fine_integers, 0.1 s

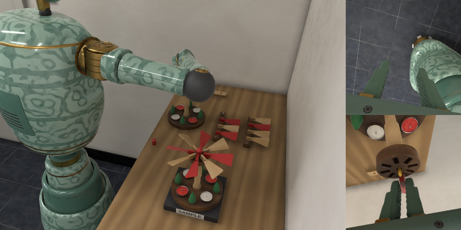R 454 -320 980, 60 25 -76, -36 93 2, 9. L 125 379 799, 0 0 -100, 33 -95 0, 44. Base. Camera -535 -897 1631, 67 45 -59, 55 -83 0
45428,-31969,97952,-4316,24044,1934,948,12468,37943,79945,-30969,-5179,-52,4367,0,0,0

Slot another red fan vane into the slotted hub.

45444,-32031,98484,-4149,24181,1936,973,12480,37951,79933,-30969,-5179,-49,4367,-4,-1,-2
